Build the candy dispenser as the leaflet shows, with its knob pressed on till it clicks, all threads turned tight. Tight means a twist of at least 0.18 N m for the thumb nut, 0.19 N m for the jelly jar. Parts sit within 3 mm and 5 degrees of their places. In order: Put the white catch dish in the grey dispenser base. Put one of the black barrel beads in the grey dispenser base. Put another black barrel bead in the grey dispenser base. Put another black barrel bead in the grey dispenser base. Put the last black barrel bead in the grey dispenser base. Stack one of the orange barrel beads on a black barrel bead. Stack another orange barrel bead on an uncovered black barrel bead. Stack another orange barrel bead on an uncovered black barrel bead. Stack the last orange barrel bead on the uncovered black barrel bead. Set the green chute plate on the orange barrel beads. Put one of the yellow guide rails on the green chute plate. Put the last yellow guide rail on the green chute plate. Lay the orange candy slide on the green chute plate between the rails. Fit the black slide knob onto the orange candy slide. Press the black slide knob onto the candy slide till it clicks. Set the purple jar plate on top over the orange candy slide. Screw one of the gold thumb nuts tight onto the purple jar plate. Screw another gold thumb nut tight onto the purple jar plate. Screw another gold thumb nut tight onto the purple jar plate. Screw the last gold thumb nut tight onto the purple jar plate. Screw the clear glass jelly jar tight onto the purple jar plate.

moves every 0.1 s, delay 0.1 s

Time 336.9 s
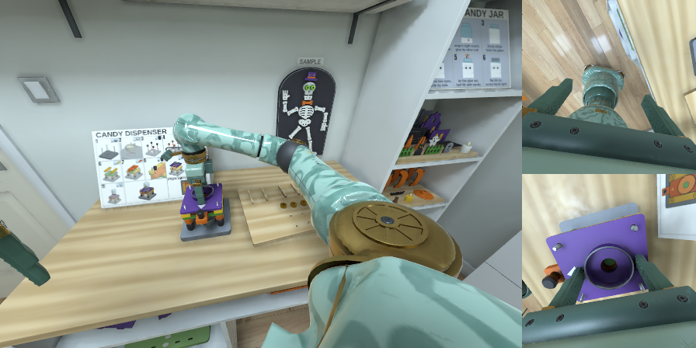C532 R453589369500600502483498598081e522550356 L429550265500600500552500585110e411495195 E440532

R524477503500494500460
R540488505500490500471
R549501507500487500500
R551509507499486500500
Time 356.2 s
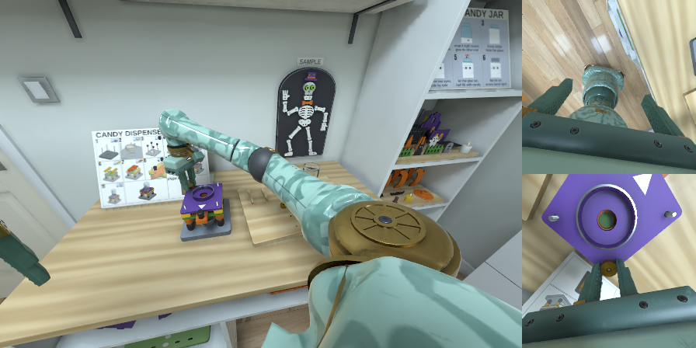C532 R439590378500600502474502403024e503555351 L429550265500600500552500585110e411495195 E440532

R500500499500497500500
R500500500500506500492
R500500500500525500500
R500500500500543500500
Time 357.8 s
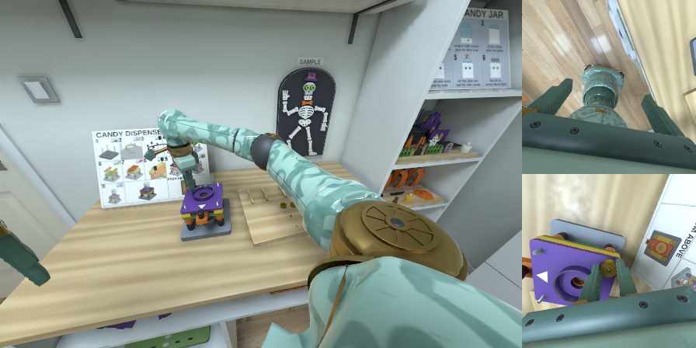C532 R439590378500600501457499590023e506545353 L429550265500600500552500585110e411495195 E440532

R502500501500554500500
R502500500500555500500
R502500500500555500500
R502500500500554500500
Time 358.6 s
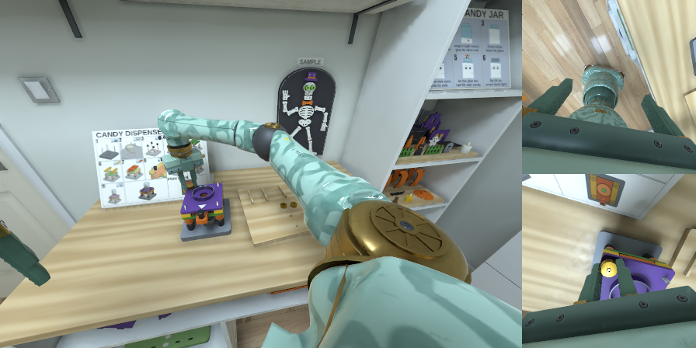C532 R439590378500600502593500535023e507538353 L429550265500600500552500585110e411496195 E440532

R501500499499555500500
R501500499499554500500
R501500499500554500500
R501500499500554500500
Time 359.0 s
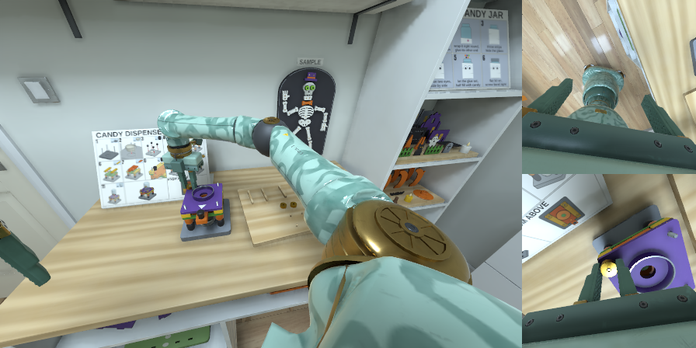C532 R439590378500600501595501469023e506535352 L429550265500600500552500585110e411496195 E440532

R501500499500554500500
R501500499500550500500
R501500499500533500500
R501500499500513500500
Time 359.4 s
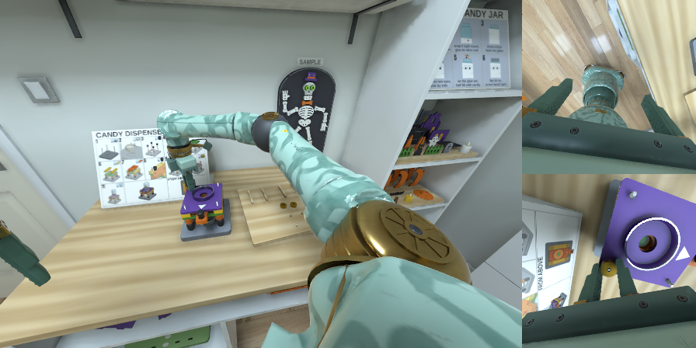C532 R439590378500600502556501417023e506532352 L429550265500600500552500585110e411496195 E440532

hold
hold
R501500499500496500510
R501500499500490500508
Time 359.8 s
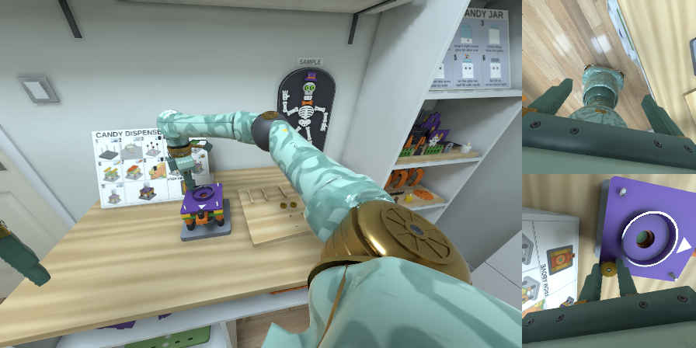C532 R439590378500600502557501418033e506532352 L429550265500600500552500585110e411496195 E440532

R501499499500473500500
R501499500500457500500
R501499500500449500500e501505501
R501500500500447500500
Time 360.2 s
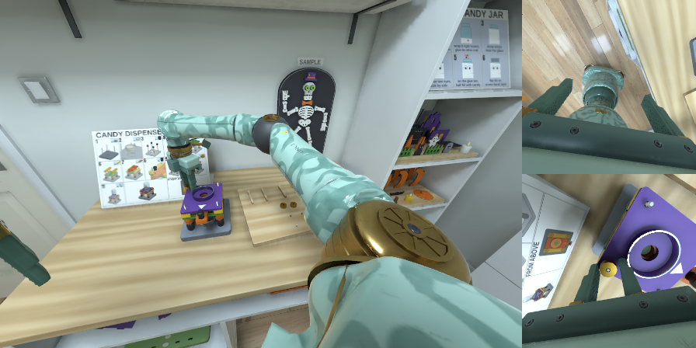C532 R439590378500600501590501456031e507535352 L429550265500600500552500585110e411496195 E440532

R500499499500447500500
R500500499500446500500
R500500500500446500500
R501500500500447500500
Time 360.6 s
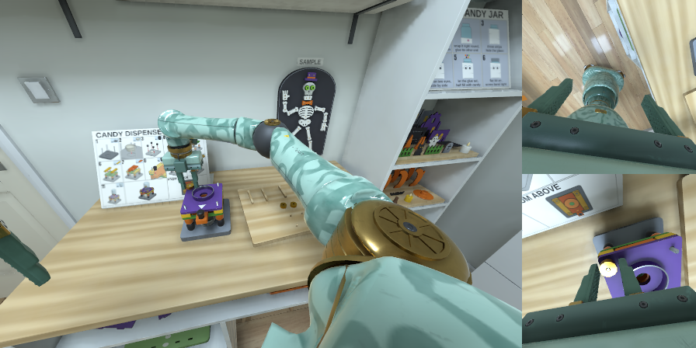C532 R439590378500600501595500530031e507538353 L429550265500600500552500585110e411496195 E440532

R501499500500447500500
R501499500500446500500
R500500500500447500500
R500500500501447500500
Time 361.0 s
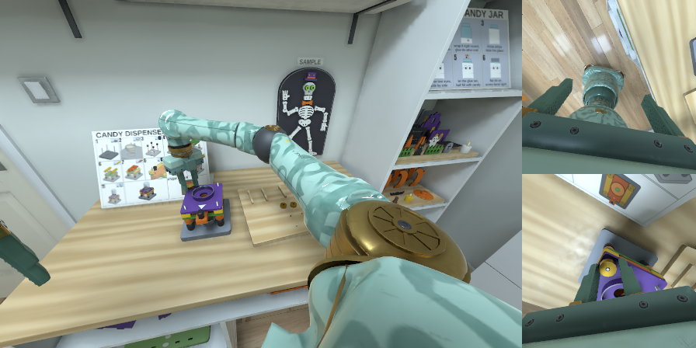C532 R439590378500600501548499588031e506541353 L429550265500600500552500585110e411496195 E440532

R500500500501447500500e499504500
R500499500500446500500
R500499500500447500500
R500500500501447500500
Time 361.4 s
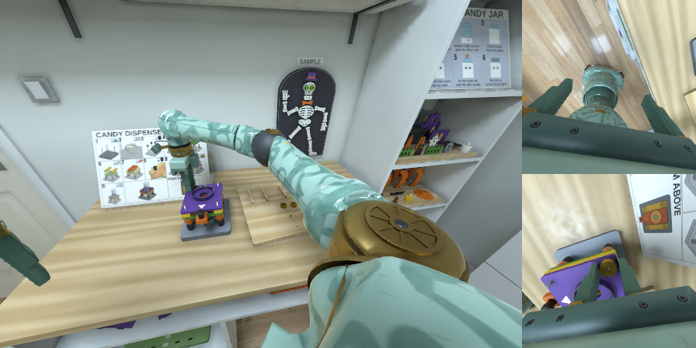C532 R439590378500600501474499597031e506544353 L429550265500600500552500585110e411495195 E440532

R500499500501446500500
R500499500500446500500
R500499500500447500500
R500500499500450500484
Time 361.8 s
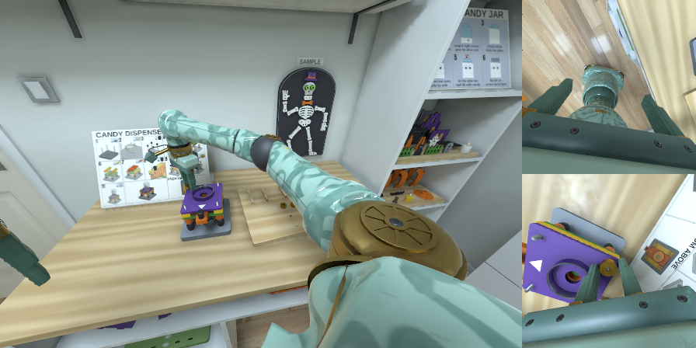C532 R439590378500600501414500552031e505547352 L429550265500600500552500585110e411495195 E440532

R500500499501466500500
R500499500501483500500
R500499500500497500500
R500499500500506500500
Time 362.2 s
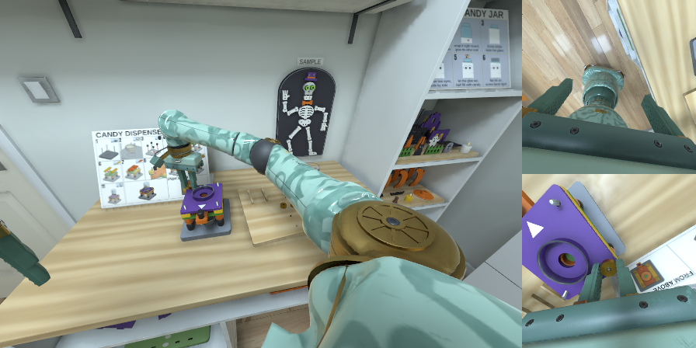C532 R439590378501600502402500522023e505549352 L429550265500600500552500585110e411495195 E440532

R501499500500525500500
R501499500500544500500
R501499500500553500500
R501499500500554500500
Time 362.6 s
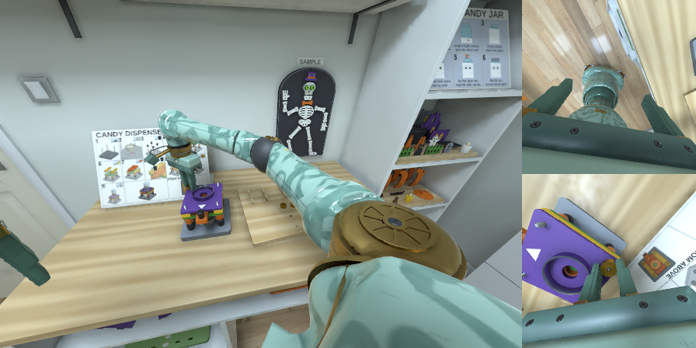C532 R439590378501600502426499568023e505547352 L429550265500600500552500585110e411495195 E440532

R501499500500554500500
R501499500500555500500
R501499500500555500500
R501499500500555500500
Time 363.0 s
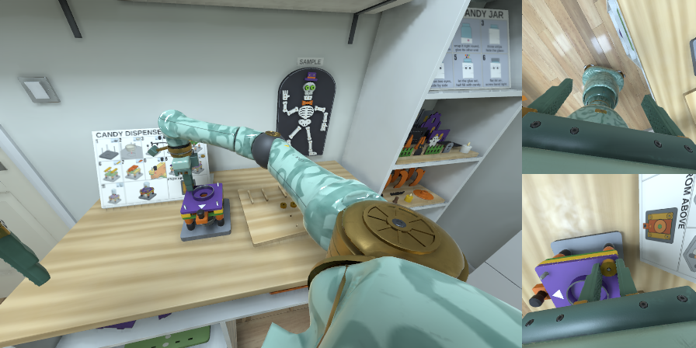C532 R439590378501600501495499600023e506544353 L429550265500600500552500585110e411495195 E440532

R501499500500554500500
R501499500500554500500e502489500
R501499500500555500500
R501499500500555500500
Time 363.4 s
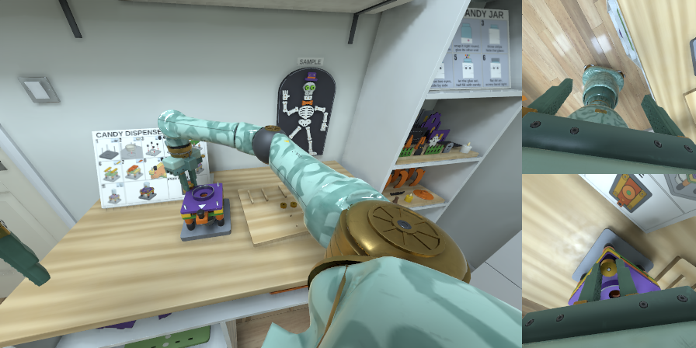C532 R439590378501600501566499575023e506540353 L429550265500600500552500585110e411495195 E440532

R501499500500554500500
R501500500500554500500
R501500500500554501500
R501500500500554501500
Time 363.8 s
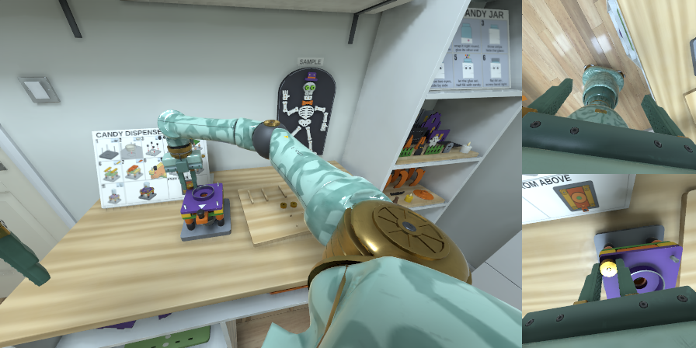C532 R439590378500600501600500507023e507537353 L429550265500600500552500585110e411495195 E440532

R501500500500554500500
R501500500500555500500
R501500500500555500500
R501500500500550500500
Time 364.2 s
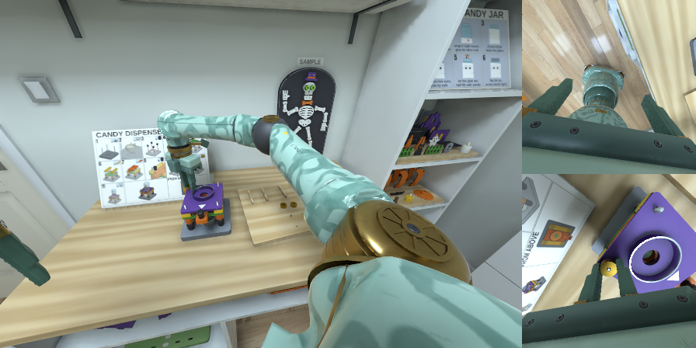C532 R439590378500600501575501434023e506534352 L429550265500600500552500585110e411495195 E440532

R501500500500532500500
R501500499500513500500
hold
hold
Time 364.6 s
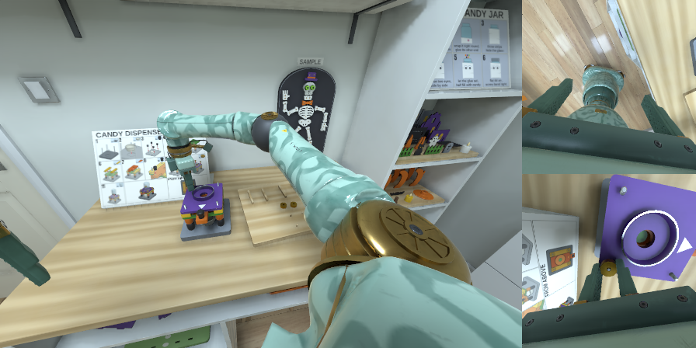C532 R438590378500600501554501416023e506533352 L429550265500600500552500585110e411495195 E440532

R501499499500496500510
R502499499500490500508e501497500
R502499499500473500500
R501499500500457500500
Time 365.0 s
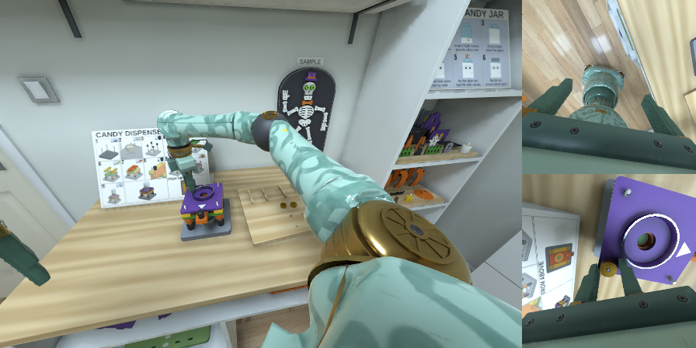C532 R439590378500600501567501426031e506532352 L429550265500600500552500585110e411495195 E440532

R501501500500448500500
R500500500500446500500
R501500499500446500500
R501499499500447500500
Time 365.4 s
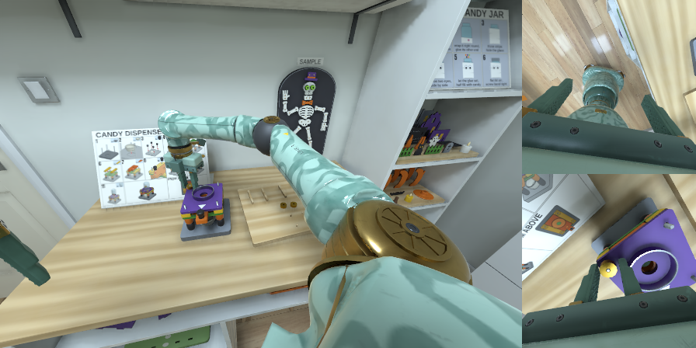C532 R439590378500600501600500492031e507536353 L429550265500600500552500585110e411495195 E440532

R501499500500447500500
R500500500500446500500
R500500500500447500500
R500499500500447500500
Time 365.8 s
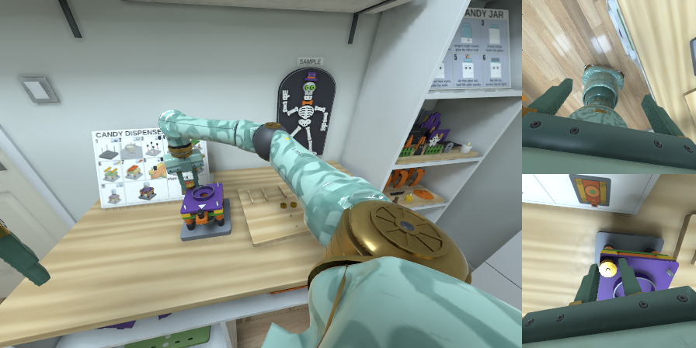C532 R439590378500600500571500570031e507540353 L429550265500600500552500585110e411495195 E440532

R501499500501447500500
R501499500501447500500e499504500
R501500500500447500500
R500499500500447500500
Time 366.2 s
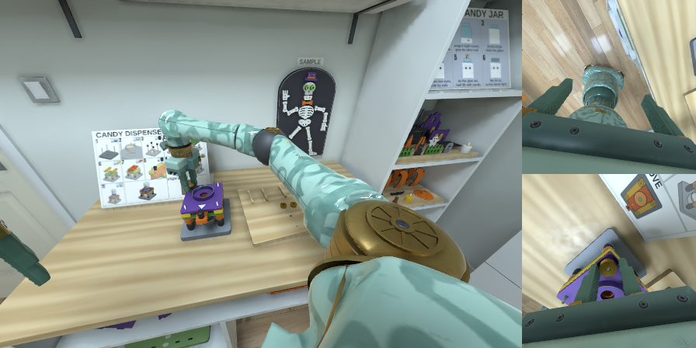C532 R439590378500600501513499599031e506543353 L429550265500600500552500585110e411496195 E440532

R500500500500446500500
R499500500501447500500
R500500500501446500500
R500499500500447500500
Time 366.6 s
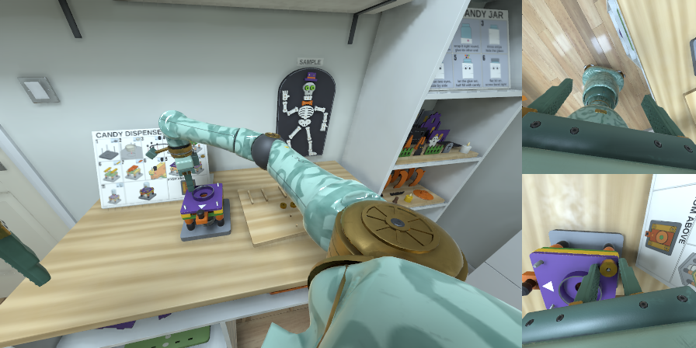C532 R439591378501600502440499580031e505546352 L429550265500600500552500585110e411496195 E440532

R500499499500446500500
R500500499500449500484
R500500500501466500500
R500500500501485500500
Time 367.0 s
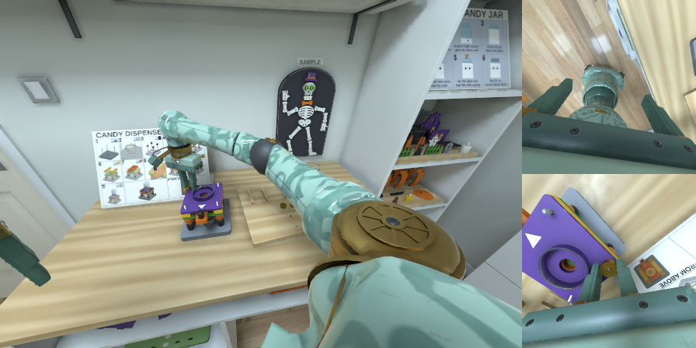C532 R439591378501600502403500524024e505549352 L429550265500600500552500585110e411496195 E440532

R500499500500497500500
R500499500500506500500
R500500500500525500500
R501500500500543500500
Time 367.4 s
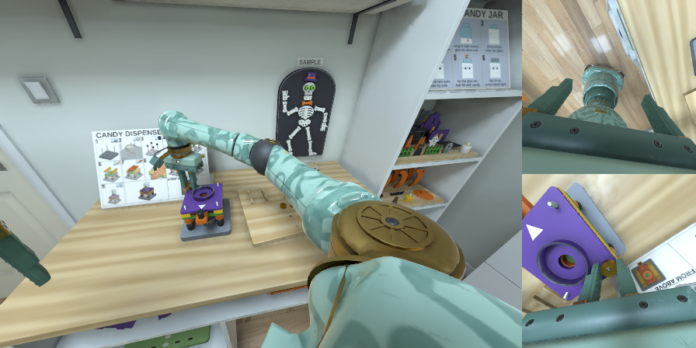C532 R439591378501600502407500536024e504548352 L429550265500600500552500585110e411496195 E440532

R501500500500553500500
R501500500500555500500
R501500500500554500500
R501500500500554500500e503489501
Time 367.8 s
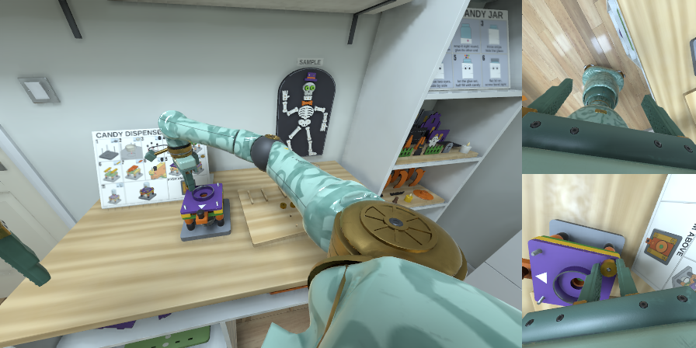C532 R439591378501600501458499591024e505546353 L429550265500600500552500585110e411496195 E440532

R501500500500554500500
R501500500500555500500
R501500500500554500500
R501500500500555500500
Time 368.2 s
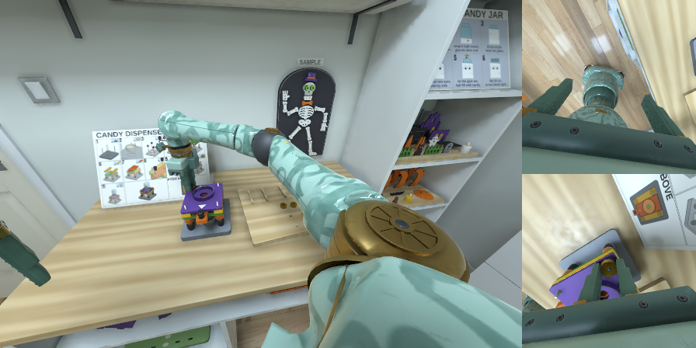C532 R439591378501600501542499591024e506542353 L429550265500600500552500585110e411496195 E440532

R501500499500555500500
R501500499500555500500
R501500499500554500500
R501500499500553500500
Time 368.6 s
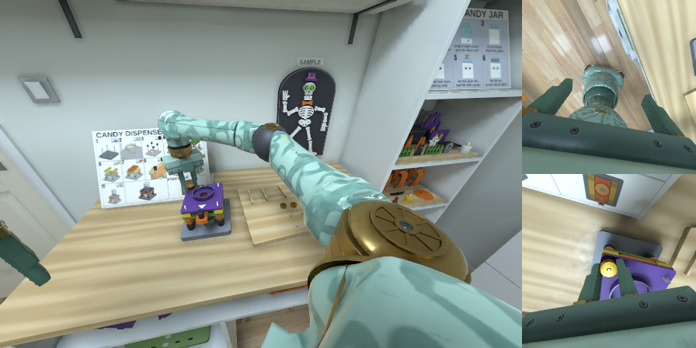C532 R439591378500600501590499544024e506539353 L429550265500600500552500585110e411496195 E440532

R501500499500554500500
R501500499500554500500
R501500499500554501500
R501500499500554501500
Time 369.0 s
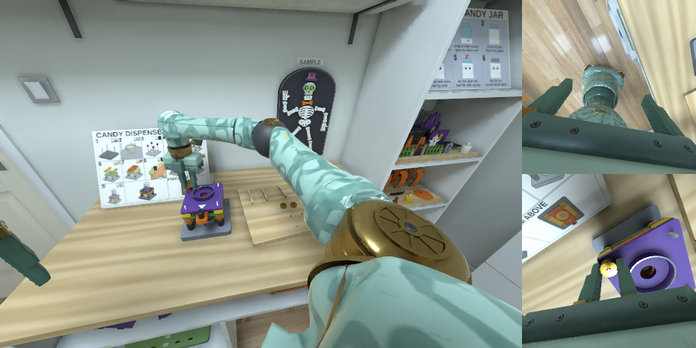C532 R439591378500600501595500468024e507536352 L429550265500600500552500585110e411496195 E440532

R501500499500554500500e498490499
R501500499500551500500
R501500499500533500500
hold
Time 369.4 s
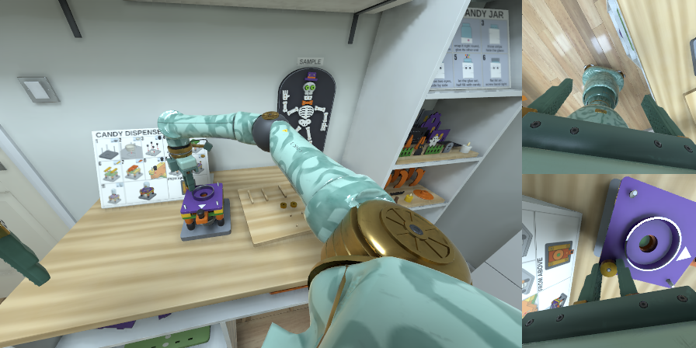C532 R439590378499600502555502417024e507532352 L429550265500600500552500585110e412495195 E440532

hold
hold
R501500499500496500510
R501500499500490500508
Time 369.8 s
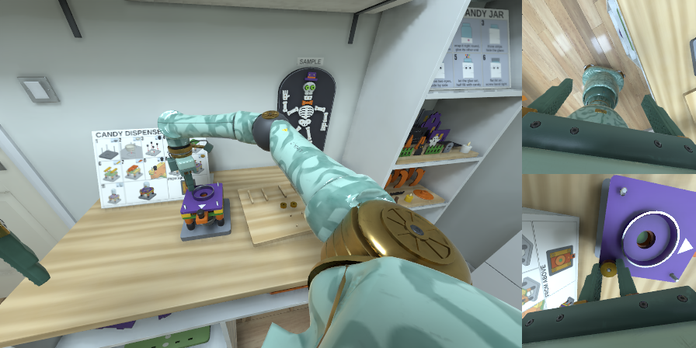C532 R439591378499600502556502417034e507532352 L429550265500600500552500585110e411495195 E440532

R501499499500473500500
R500499499500457500500
R500499499500448499500
R501500499500447499500
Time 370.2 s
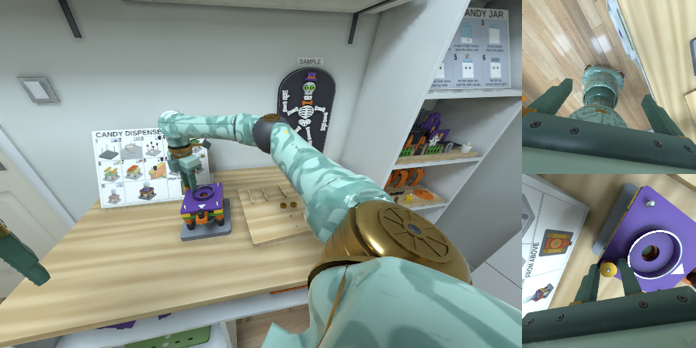C532 R439591378500600501590501456031e507535352 L429550265500600500552500585110e411495195 E440532

R501499500500447500500
R501500500500446500500
R501499500500447500500e500503500
R500499500500447500500
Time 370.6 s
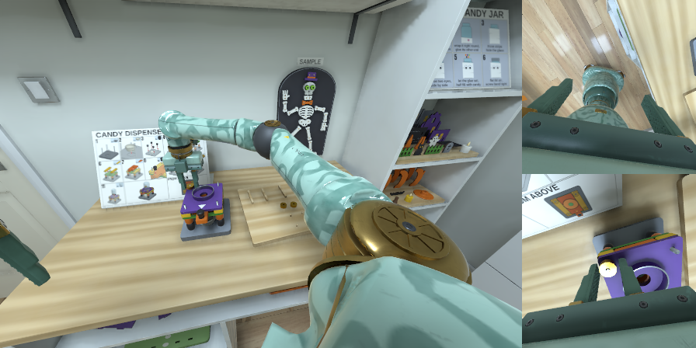C532 R439591378500600501596500530031e507538353 L429550265500600500552500585110e411495195 E440532

R500499500500446500500
R501500500500446500500
R501500500500447500500
R500500500500447500500
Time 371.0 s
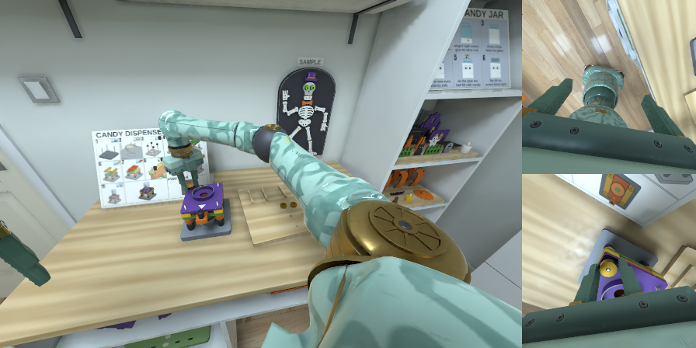C532 R439591378500600501548499588031e506541353 L429550265500600500552500585110e411496195 E440532

R500499500501446500500
R500499500501447500500
R500500500500447500500
R500500500500447500500
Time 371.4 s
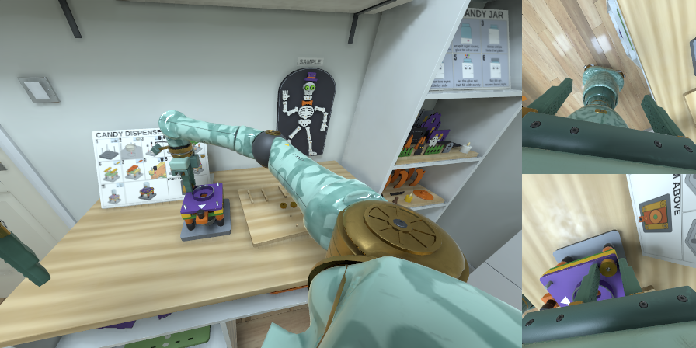C532 R439591378501600501475499597031e506544353 L429550265500600500552500585110e411496195 E440532

R500500500500446500500
R500499500501446500500
R500499499501447500500
R500499499500449500484
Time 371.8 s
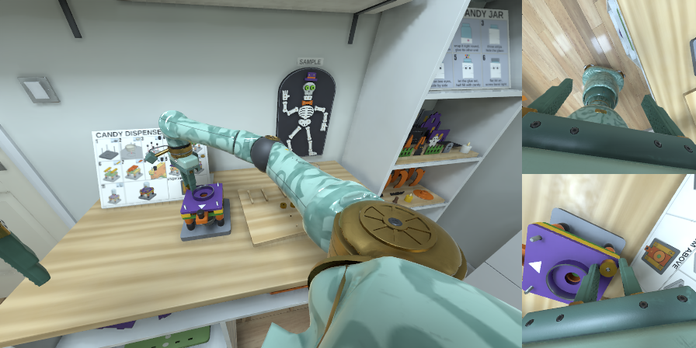C532 R439591378501600502414500551031e505548352 L429550265500600500552500585110e411496195 E440532

R500500500500466500500
R500500500500484500500
R500500500500497500500
R500500500500506500500
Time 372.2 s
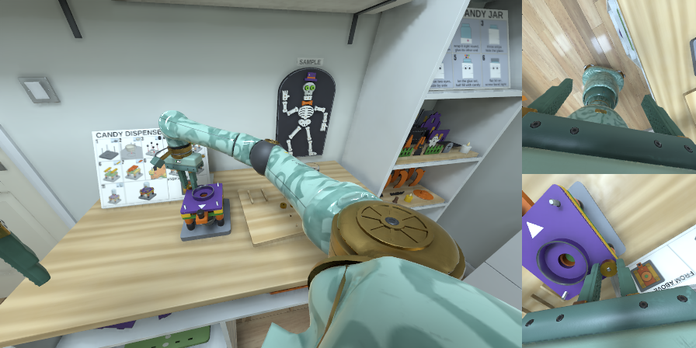C532 R439591378501600502403500522025e504549352 L429550265500600500552500585110e411496195 E440532

R500500500500524500500
R501500500500541500500
R501501500500551500500
R501501500500552500500
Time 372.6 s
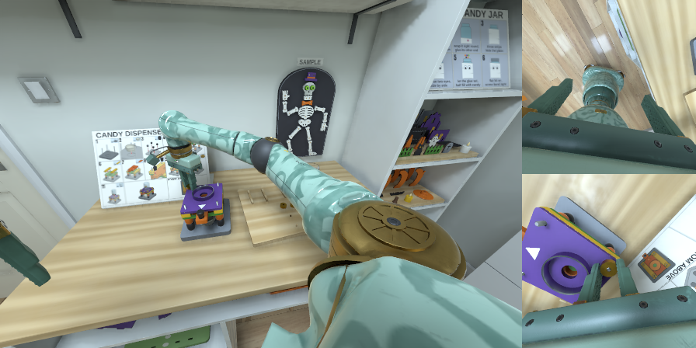C532 R439591378501600502425499566025e505547352 L429550265500600500552500585110e411496195 E440532

R501501500500552500500e503491501
R501501500500551500500
R501501500500552500500
R501501500500552500500
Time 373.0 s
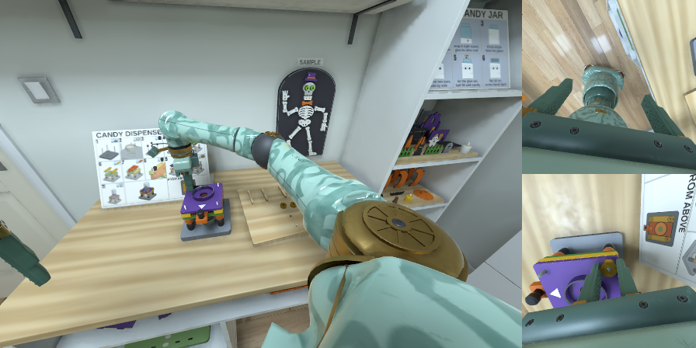C532 R439591378501600501488499599025e506544353 L429550265500600500552500585110e411496195 E440532

R501501500500552500500
R501502500500551500500
R501502500500552500500
R501502500500549500500
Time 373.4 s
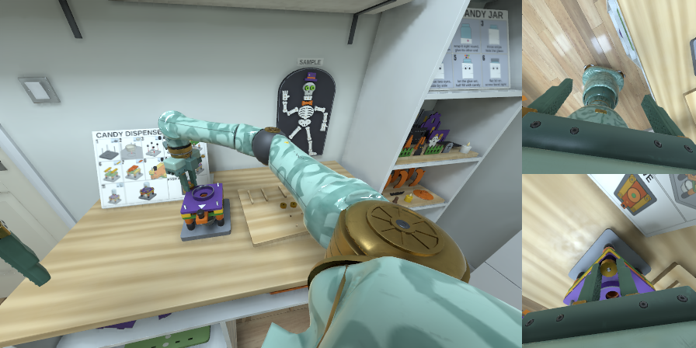C532 R439591378500600501559499581025e506541353 L429550265500600500552500585110e411496195 E440532

R501502500500531500500
R501502500500513500500
hold
hold
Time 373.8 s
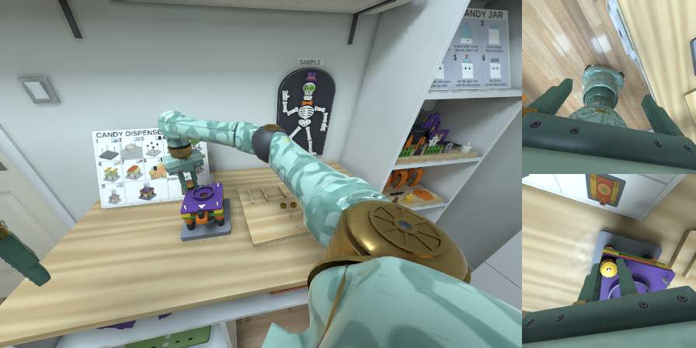C532 R439591378500600501578499562025e506540353 L429550265500600500552500585110e411496195 E440532

R501502500500518500500
R501502500500532500500
R501502500500526500500
hold
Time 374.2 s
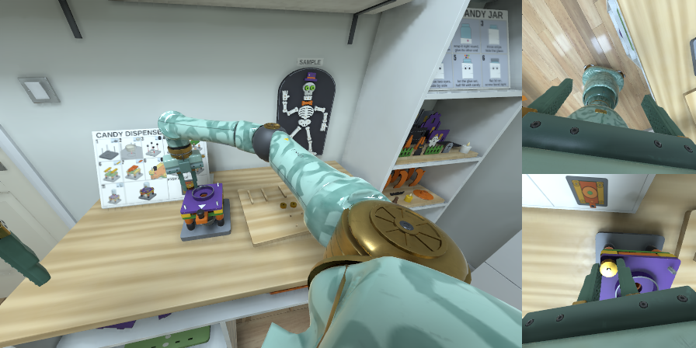C532 R439591378500600501593499537025e506539353 L429550265500600500552500585110e411496195 E440532

R501502500500503500500
hold
R501501500500501500510
R501501500500500500507
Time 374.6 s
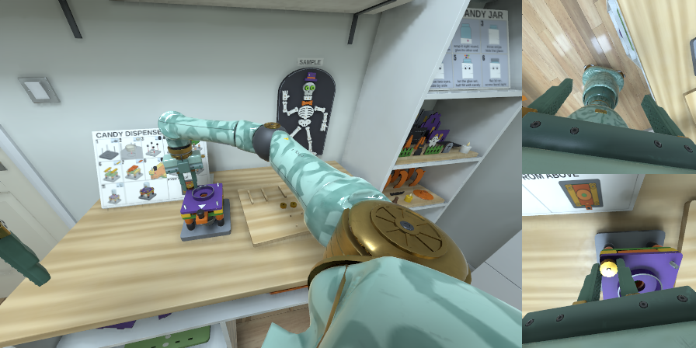C532 R439591378500600501594499534035e507539353 L429550265500600500552500585110e411496195 E440532

R501498500
R501485500
R503472500500499500500
R516468499500494500500e516481503
